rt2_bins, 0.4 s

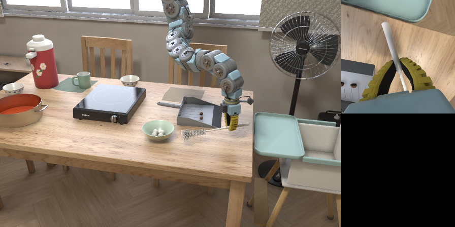R 507 358 53, -4 6 -100, 88 47 0, 10. Base. Camera 1860 350 819, -87 -18 -46, -20 98 0

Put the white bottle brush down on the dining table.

0 150 115 100 121 124 139 245 128 128 128
